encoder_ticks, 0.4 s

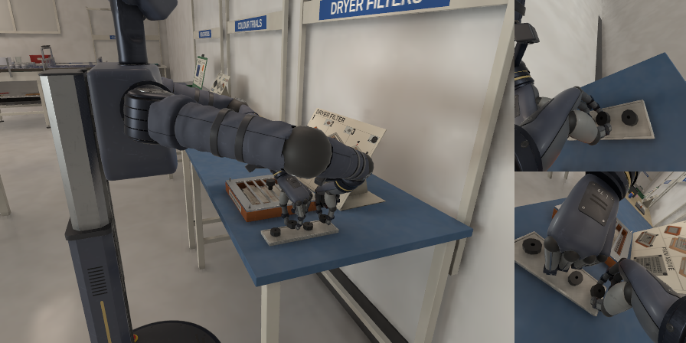R joints 82 46 -105 82 126 -54 -76, 532 -185 899, 0 0 -100, -7 100 0, 12, tips 15 27 124, 16 65 125, 6 44 65, -10 41 57, -21 40 52. L joints 74 3 -99 91 57 -47 29, 429 -183 900, 0 0 -100, -35 94 0, 11, tips 19 -29 124, 15 -66 125, 6 -44 64, -10 -41 57, -21 -41 52. Torso joints 743. Base. Camera 35 -962 1388, 32 88 -36, 94 -34 0
2984,2568,857,2980,3478,1438,1188,12,15,27,124,16,65,125,6,44,65,-10,41,57,-21,40,52,2895,2087,919,3086,2691,1517,2381,11,19,-29,124,15,-66,125,6,-44,64,-10,-41,57,-21,-41,52,743,0,0,2048

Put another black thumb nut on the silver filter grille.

3045,2591,871,3020,3477,1393,1240,0,17,43,120,18,52,121,7,45,63,-10,42,56,-22,42,51,2957,2137,953,3166,2749,1476,2381,0,19,-51,116,19,-44,117,6,-45,63,-11,-43,56,-21,-42,51,744,0,0,2048
